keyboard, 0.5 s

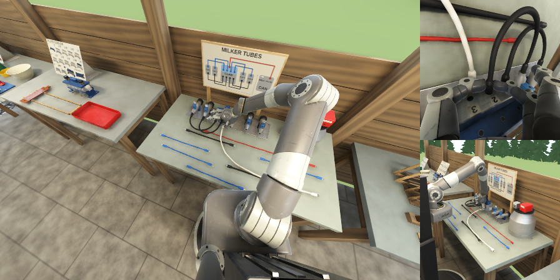R 79 794 693, -41 86 31, -81 -50 30, 10, tips 0 -19 157, 30 94 176, 0 15 159, -30 95 176. Base. Head 2 56. Camera 863, 0 83 56, 100 0 0

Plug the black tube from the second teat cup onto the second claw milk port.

> z10 thumb 0 -18 7 middle 0 26 13
